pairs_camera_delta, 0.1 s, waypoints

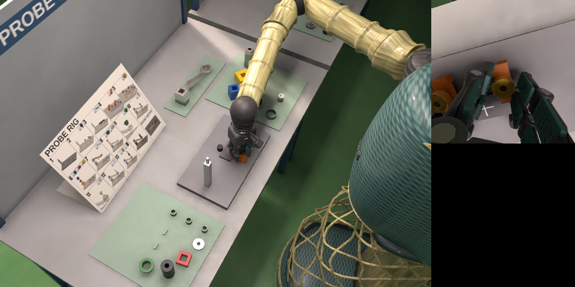R 86 29 1453, 0 56 83, -87 40 -28, 35. Base. Camera 1281, 1 -56 -83

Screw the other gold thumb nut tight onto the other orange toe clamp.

position x=+0 y=+0 z=+0 rotation rx=-0.3 ry=-14.5 rz=-21.5 | base forward=+0 left=+0 turn_left=+0.1
